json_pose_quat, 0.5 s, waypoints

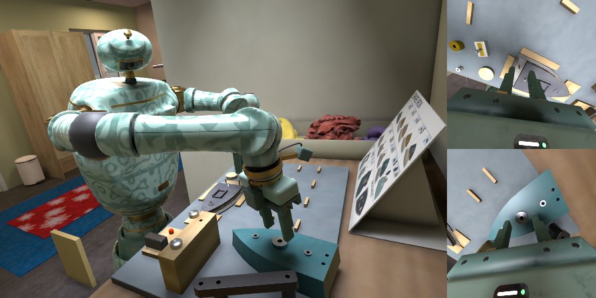R 681 -240 905, 8 15 -99, 87 -50 0, 44. L 473 37 898, 0 0 -100, 22 -98 1, 28. Base. Camera 824 -659 1226, -48 82 -31, 88 46 -13
{"right": {"position": [0.681, -0.240, 0.905], "rotation": [0.044, -0.863, -0.497, -0.074], "gripper": 0.044}, "left": {"position": [0.473, 0.037, 0.898], "rotation": [0.003, 0.994, 0.109, 0.002], "gripper": 0.028}, "base": [0.000, 0.000, 0.000]}

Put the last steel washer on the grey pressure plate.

{"right": {"position": [0.680, -0.240, 0.905]}, "left": {"position": [0.522, 0.228, 0.869], "rotation": [-0.001, 0.967, 0.255, 0.002]}}
